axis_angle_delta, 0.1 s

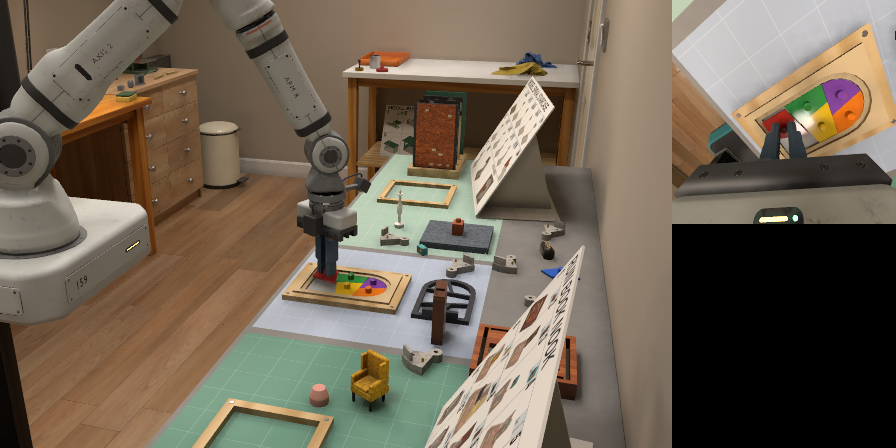R 502 231 31, 0 0 -100, 88 -47 0, 11. Base. Camera 848 -931 580, -25 90 -36, 96 27 0

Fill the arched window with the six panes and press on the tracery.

position: 0.0 0.0 -0.2; gripper: 0.0
